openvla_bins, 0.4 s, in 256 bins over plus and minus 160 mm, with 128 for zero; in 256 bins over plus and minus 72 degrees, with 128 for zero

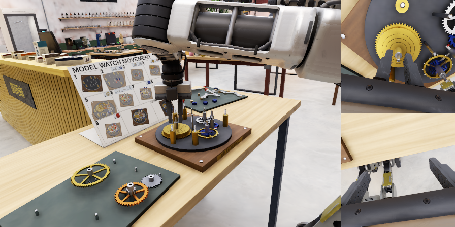R 392 -190 848, 7 93 35, 69 -30 66, 110. L 16 17 736, 7 93 35, 99 -2 -16, 22. Base. Camera 363, -7 -93 -36

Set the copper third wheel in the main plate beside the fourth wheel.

128 128 128 128 128 128 255 110 112 78 128 128 128 70 128 128 128
